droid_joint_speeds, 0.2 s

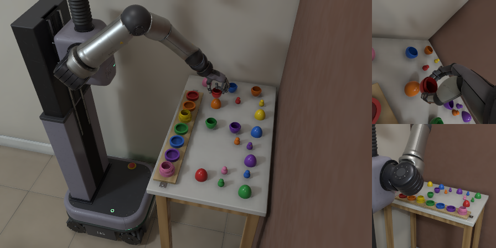R joints 134 -11 33 97 -93 -21 94, 517 104 906, 1 0 -100, 96 29 1, 36, tips 13 15 104, 20 63 105, 5 64 105, -8 34 50. Torso joints 740. Base. Camera 646 -999 1796, -16 70 -70, 97 23 0

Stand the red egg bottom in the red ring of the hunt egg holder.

[0.12, 0.20, 0.46, 0.67, -1.01, -0.31, 0.73, 0.73, 0.000, 0.000, 0.000, 0.000, 0.000, 0.000, 0.000, 0.000, 0.000, 0.000, 0.000, -0.009, 0.001, 0.000, 0.000, 0.00]
